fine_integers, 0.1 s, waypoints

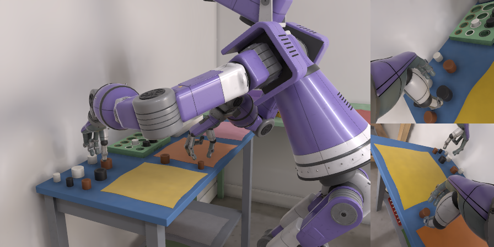R 298 78 51, 0 0 -100, 78 62 0, 35, tips 15 22 124, 24 72 125, 6 71 125, -10 40 66. L 553 302 86, 0 0 -100, -93 37 0, 55, tips 15 -12 124, 24 -82 125, 6 -82 125, -10 -40 66. Base. Camera -226 1071 484, 49 -83 -27, -86 -50 -2
29770,7768,5144,13671,28241,-41,3458,1518,2222,12385,2381,7219,12549,591,7140,12522,-986,4009,6597,55254,30193,8647,17650,-25974,-55,5539,1504,-1188,12438,2374,-8230,12533,629,-8224,12511,-1003,-4026,6599,0,0,0

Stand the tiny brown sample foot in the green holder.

29803,7783,4015,13633,28311,-3,3380,1532,2215,12383,2358,7237,12528,586,7055,12519,-985,4008,6606,55260,30189,8658,17878,-25854,-52,5546,1516,-1166,12438,2371,-8286,12496,631,-8239,12522,-1032,-4027,6626,-16,-41,3
